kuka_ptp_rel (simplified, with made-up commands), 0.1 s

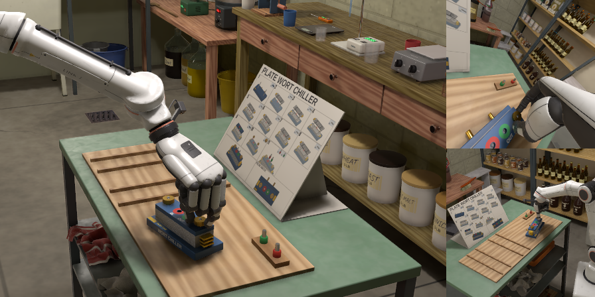R joints 36 14 104 -51 45 56, 515 -424 96, -1 0 -100, 22 -98 -1, 9, tips 18 45 177, 24 87 178, 9 63 99, -14 58 89, -31 58 80. Torso joints 459. Base. Camera -363 -1322 806, 66 63 -40, 70 -72 3

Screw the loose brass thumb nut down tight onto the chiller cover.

GRIP(12.0)
SET_thumb({thumb_x -1.0, thumb_y -3.0, thumb_z 0.0})
SET_index({index_x -0.3, index_y 3.8, index_z 0.2})
